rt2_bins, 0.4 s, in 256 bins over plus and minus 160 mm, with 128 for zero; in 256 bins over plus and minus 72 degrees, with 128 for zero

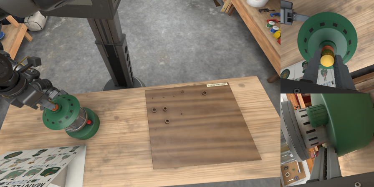R 476 -13 85, 35 89 -30, -11 -28 -96, 3. L 534 33 312, 0 0 -100, 40 92 0, 25. Base. Camera 651 413 735, -43 -13 -89, -17 98 -6

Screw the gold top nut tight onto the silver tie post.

0 128 128 128 128 128 128 239 128 128 123 128 128 128 254 128 128 128
